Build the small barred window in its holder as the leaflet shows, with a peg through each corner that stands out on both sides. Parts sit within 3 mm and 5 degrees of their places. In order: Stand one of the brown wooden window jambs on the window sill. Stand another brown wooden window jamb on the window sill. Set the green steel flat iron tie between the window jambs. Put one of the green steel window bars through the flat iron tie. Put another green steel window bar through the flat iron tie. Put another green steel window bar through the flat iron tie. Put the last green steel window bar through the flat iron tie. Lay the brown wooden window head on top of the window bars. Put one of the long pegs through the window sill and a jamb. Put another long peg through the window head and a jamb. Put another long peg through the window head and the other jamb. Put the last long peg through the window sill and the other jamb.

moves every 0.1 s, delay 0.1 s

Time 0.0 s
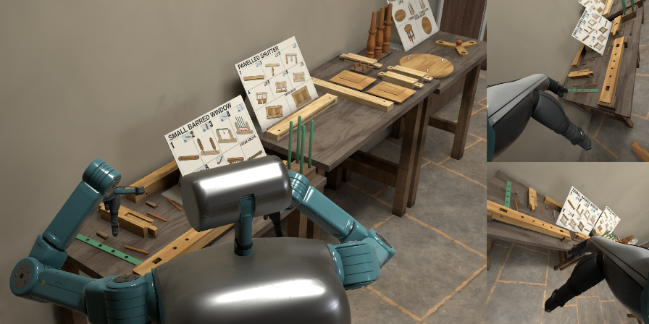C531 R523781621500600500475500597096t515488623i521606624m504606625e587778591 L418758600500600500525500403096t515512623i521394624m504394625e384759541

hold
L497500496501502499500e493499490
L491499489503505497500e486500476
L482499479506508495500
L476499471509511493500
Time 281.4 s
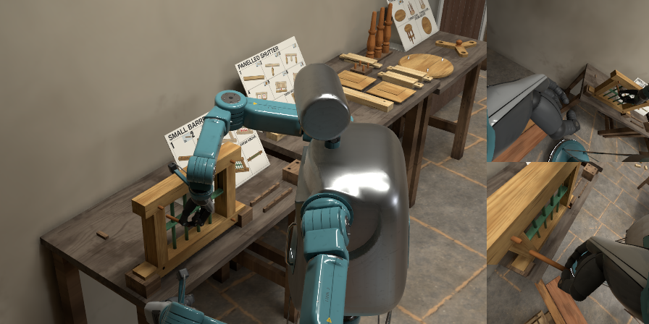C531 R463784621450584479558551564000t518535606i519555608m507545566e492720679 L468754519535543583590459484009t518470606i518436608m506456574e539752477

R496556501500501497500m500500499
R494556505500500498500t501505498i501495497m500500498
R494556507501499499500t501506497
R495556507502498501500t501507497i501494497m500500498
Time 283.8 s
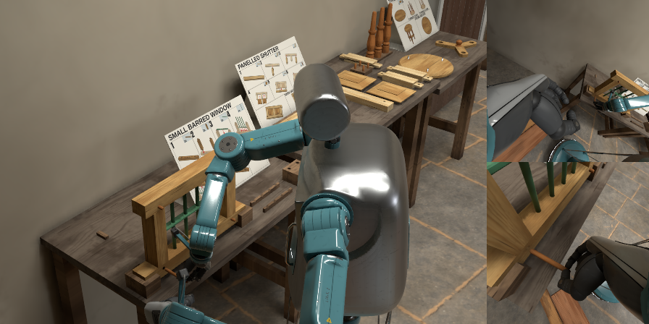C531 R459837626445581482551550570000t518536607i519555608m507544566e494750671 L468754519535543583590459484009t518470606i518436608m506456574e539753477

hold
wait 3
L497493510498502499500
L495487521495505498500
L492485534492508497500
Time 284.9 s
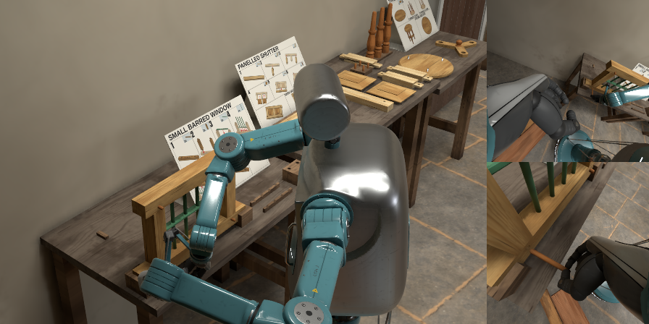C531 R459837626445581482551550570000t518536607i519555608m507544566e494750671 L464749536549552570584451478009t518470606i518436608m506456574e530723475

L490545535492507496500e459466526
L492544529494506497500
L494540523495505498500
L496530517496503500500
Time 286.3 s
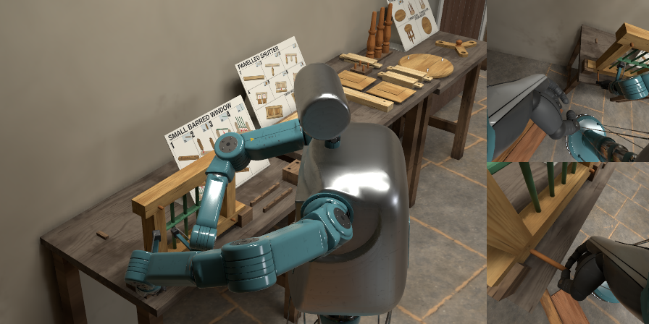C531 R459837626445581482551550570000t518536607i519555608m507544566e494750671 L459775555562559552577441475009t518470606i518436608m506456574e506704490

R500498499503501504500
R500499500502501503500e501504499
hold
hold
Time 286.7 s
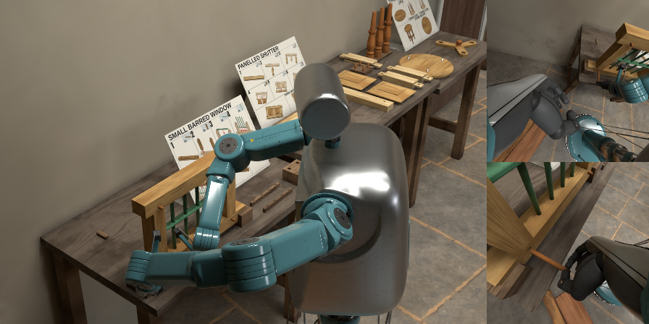C531 R458836626440579486549550571000t518536607i519555608m507544566e494750670 L459775555562559552577441475009t518470606i518436608m506456574e506704490

hold
hold
R500500500
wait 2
R500500500499500498500
R500501500498500497500
R500501500497500496500
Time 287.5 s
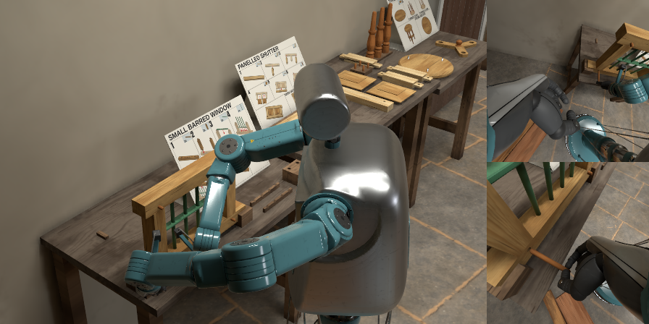C531 R459836626441579486550550571000t518536607i519555608m507544566e495751670 L459775555562559552577441475009t518470606i518436608m506456574e506704490

R500501500497500497500
R500500500498500497500
R500501500498499498500
hold
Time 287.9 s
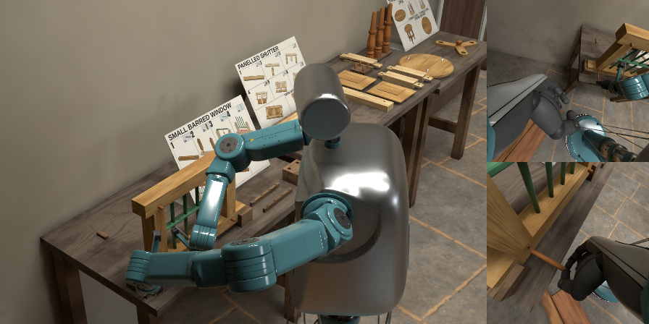C531 R459837626445582483552550569000t518536607i519555608m507544566e495751672 L459775555562559552577441475009t518470606i518436608m506456574e506704490

hold
hold
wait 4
R498500502500501499500
R495500504499501498500
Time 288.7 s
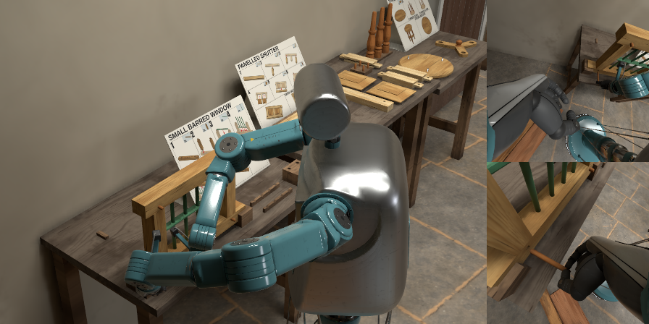C531 R459837626446582482552550569000t518536607i519555608m507544566e495751672 L459775555562559552577441475009t518470606i518436608m506456574e506704490

R494499505
R494499505
R495499504
R495500504
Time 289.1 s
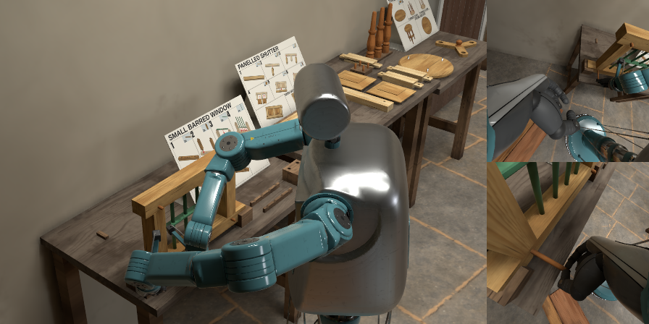C531 R456837628447583481554550568000t518536607i519555608m507544566e495751673 L459775555562559552577441475009t518470606i518436608m506456574e506704490

hold
hold
R500500500
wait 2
R496499503501502500500
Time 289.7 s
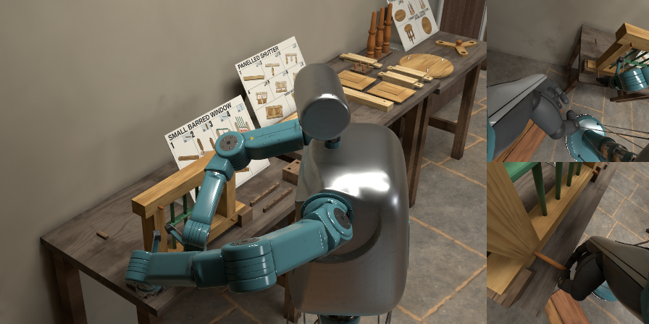C531 R455837629447583481554550568000t518536607i519555608m507544566e495750674 L459775555562559552577441475009t518470606i518436608m506456574e506704490

R492499506502503502500
R489500508504505505500
R488500509506506508500
R488500509508507510500
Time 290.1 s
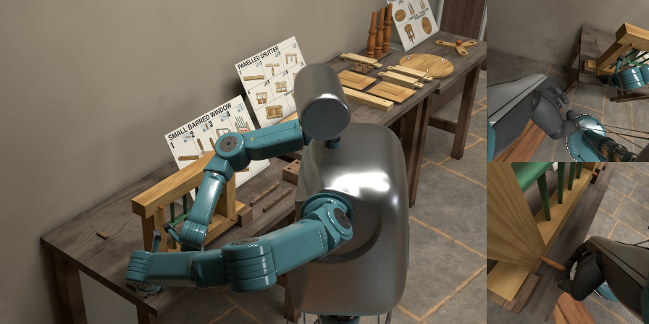C531 R452836632442581488555550567000t518536607i519555608m507544566e495751673 L459775555562559552577441475009t518470606i518436608m506456574e506704490

R488500509508507510500e502507489
R488500509508507510500e504513490
R488500510508507510500e505515491
R489501508506506509500e505513491
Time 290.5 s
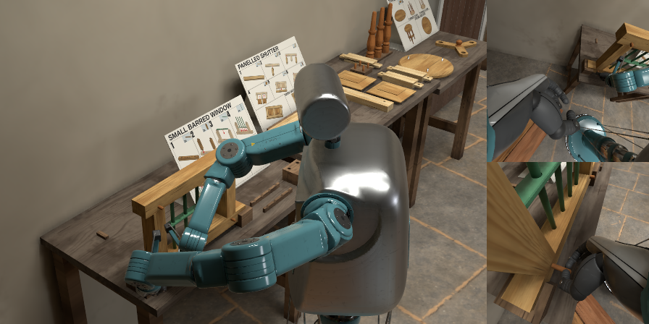C531 R446836636431572503555550567000t518536607i519555608m507544566e496754668 L459775555562559552577441475009t518470606i518436608m506456574e506704490

R491501506505505507500e504510492
R494500504504504505500e503508494
R496500502503503503500e504507496
hold
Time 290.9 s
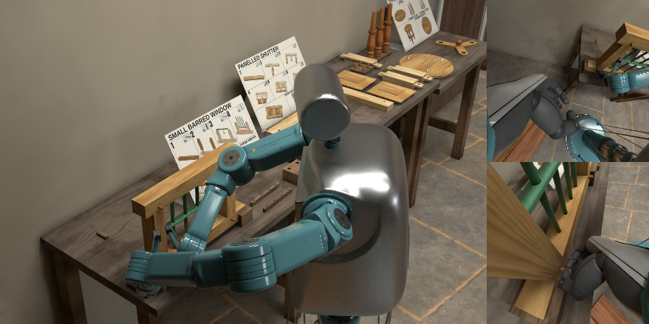C531 R443836639425565512555550567000t518536607i519556609m507544566e497758665 L459775555562559552577441475009t518470606i518436608m506456574e506704490

R499500501t501503498i500496498
hold
Rt501504498
Rt501503498
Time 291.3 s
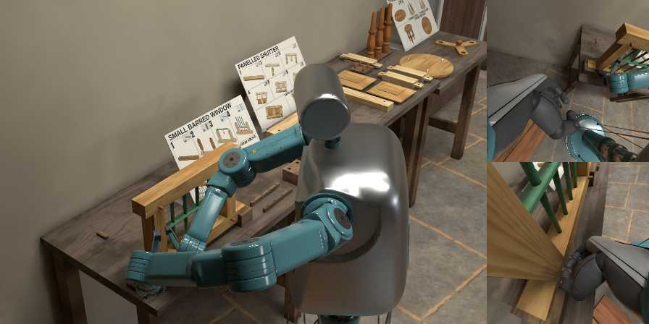C531 R442836639425565513555550567000t519536606i518556609m507544566e498759665 L459775555562559552577441475009t518470606i518436608m506456574e506704490

hold
hold
Rt500502499i500498499
Rt500500501i500500501
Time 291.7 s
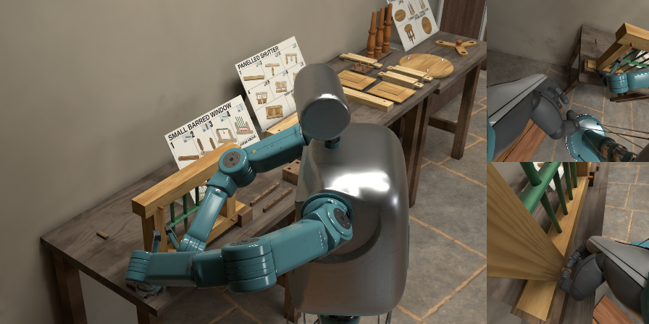C531 R442836639425565513555550567000t519536606i518556609m507544566e498759665 L459775555562559552577441475009t518470606i518436608m506456574e506704490

Rt500499500i500501500
Rt500498500i500502500
Rt500497500i500503500
Rt500496500i499505500m500500501
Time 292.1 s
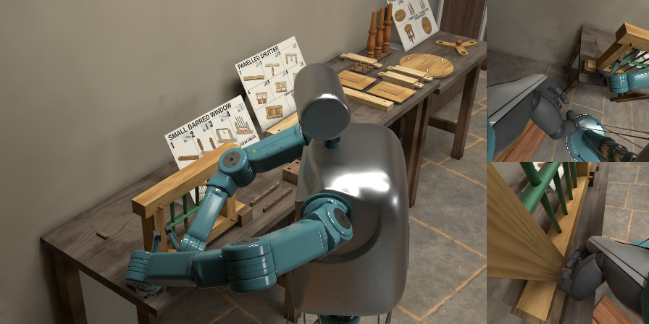C531 R442836639425565513555550567001t519534606i518557609m507544566e498759665 L459775555562559552577441475009t518470606i518436608m506456574e506704490

Rt499495501i499507499m500499504
Rt499497500m500500506
Ri500503499m499500506
Rm499500504
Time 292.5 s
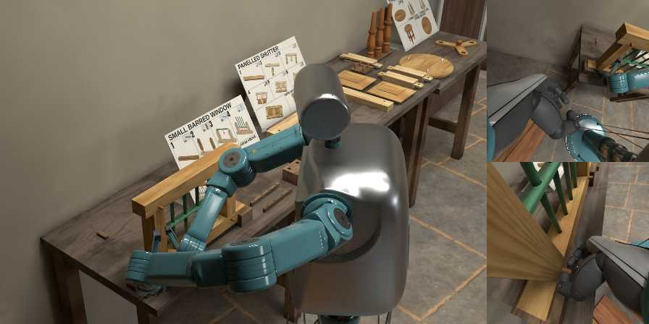C531 R442836639425565513555550567009t518530607i518564608m507544570e498759665 L459775555562559552577441475009t518470606i518436608m506456574e506704490

R504500497
R511500491m500500502e503506500
R515500488m500500501e505510499
R513500489e505510499
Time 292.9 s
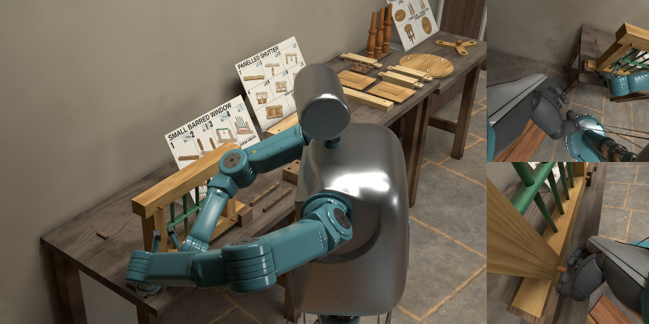C531 R445836637425565513555550567009t518530606i518565608m506544574e498760665 L459775555562559552577441475009t518470606i518436608m506456574e506704490

R508500493500501500500e503506499
R504500497
R501500499500500500500
hold
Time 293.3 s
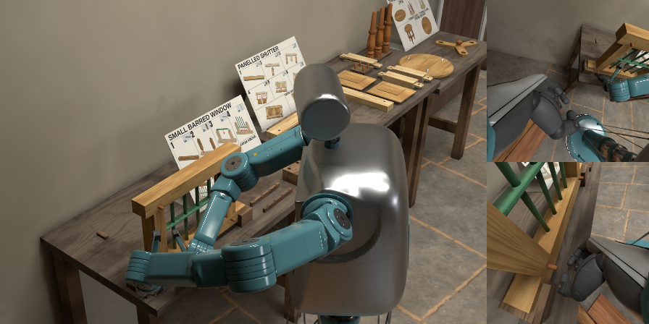C531 R448836635425565514556550566009t518530606i518565608m506544574e500763664 L459775555562559552577441475009t518470606i518436608m506456574e506704490

hold
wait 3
R506496495t499494501i499505500e502504501
R513493490t499490500i499510500e505508501
R519490485i499509500e507512500
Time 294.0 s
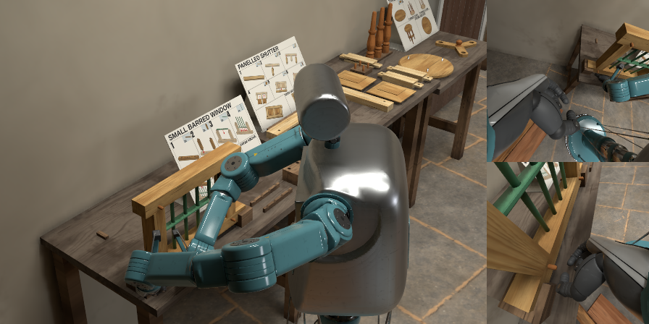C531 R449835634425565514555550567011t517529607i518566608m506544574e500763664 L459775555562559552577441475009t518470606i518436608m506456574e506704490

R522488482e509514498
R522488482t500498500e508514496
R519490485e506508495
R514493489e503504495
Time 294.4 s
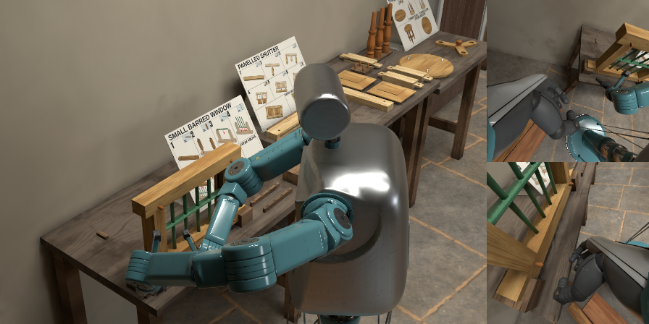C531 R458831627425565513555550567024t517520606i517574608m506544574e503769664 L459775555562559552577441475009t518470606i518436608m506456574e506704490

R509495492
R505497496
hold
R500500500
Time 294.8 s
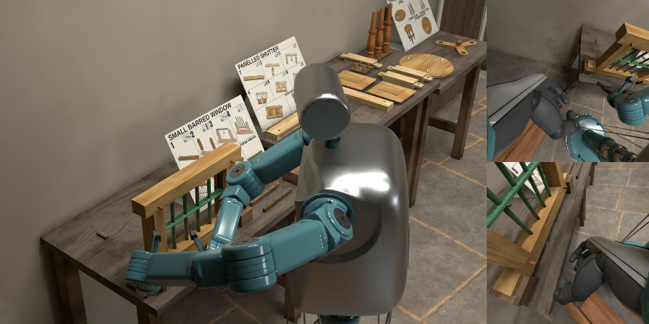C531 R462828624425565514555550567024t517520607i517575608m506544574e504770663 L459775555562559552577441475009t518470606i518436608m506456574e506704490

hold
hold
hold
hold
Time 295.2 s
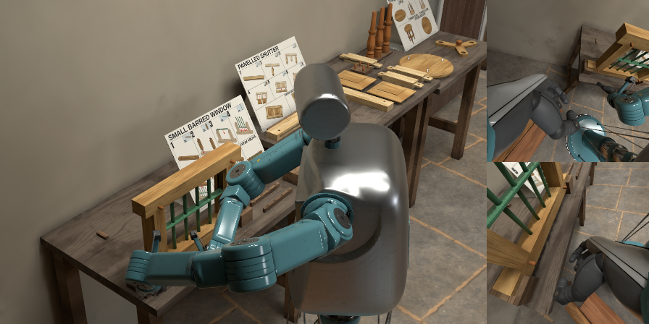C531 R462828624425565514555550567024t517520607i517575608m506544574e504770663 L459775555562559552577441475009t518470606i518436608m506456574e506704490

hold
hold
hold
hold
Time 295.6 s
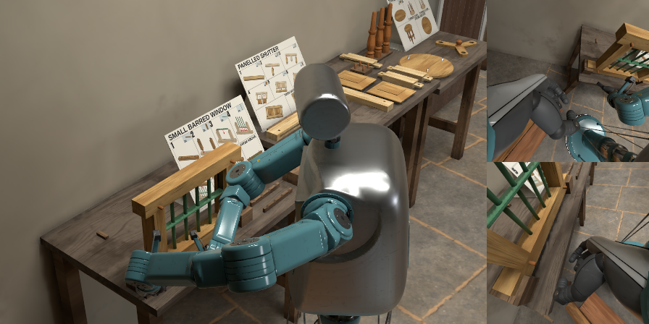C531 R462828624425565514555550567024t517520607i517575608m506544574e504770663 L459775555562559552577441475009t518470606i518436608m506456574e506704490

done
